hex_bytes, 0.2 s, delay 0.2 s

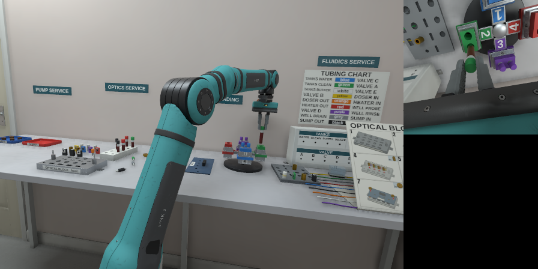R 300 111 957, 0 100 0, -99 0 15, 18. Base. Camera 312, 1 17 99, 100 -5 0

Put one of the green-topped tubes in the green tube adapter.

7FD7FA84E800800800DC0800800800
